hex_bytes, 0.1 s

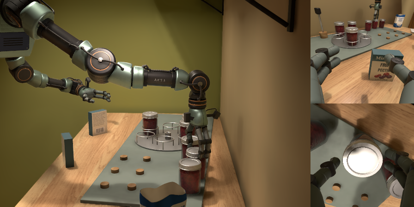R 136 472 1320, -1 100 0, 37 0 -93, 79, tips 0 -49 145, 12 47 147, -12 47 147. L -274 443 1979, 67 12 -73, -74 0 -68, 79, tips 0 49 146, 12 -47 146, -12 -47 147. Base. Camera 587, 0 23 97, 100 1 0

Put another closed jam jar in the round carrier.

8008008008008008007448008288008007DE8008007DE8008008008008008008005F1800800800800800800800800800800800800
